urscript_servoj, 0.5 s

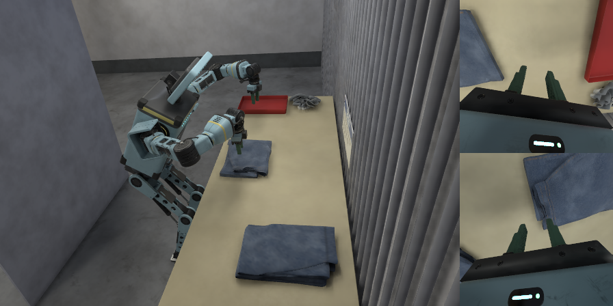R joints 133 41 -88 102 105 -91 62, 505 -164 200, 1 14 -99, 0 99 13, 40. L joints 145 64 -102 96 102 -100 11, 501 403 210, 0 0 -100, 36 93 0, 40. Torso joints 363. Base. Camera 855 -1594 1127, -23 81 -54, 97 21 -10
servoj([2.3204, 0.7122, -1.5285, 1.7797, 1.8332, -1.5948, 1.0879]) # right
rq_move(162) # right
servoj([2.5389, 1.1176, -1.7830, 1.6827, 1.7804, -1.7386, 0.1897]) # left
rq_move(163) # left
set_torso([0.363])
set_base([0.000, 0.000, 0.0000])

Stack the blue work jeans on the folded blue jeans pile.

servoj([2.3089, 0.7096, -1.5282, 1.7798, 1.8270, -1.5814, 1.0887]) # right
rq_move(30) # right
servoj([2.5184, 1.1013, -1.7572, 1.7104, 1.7825, -1.7367, 0.0286]) # left
rq_move(88) # left
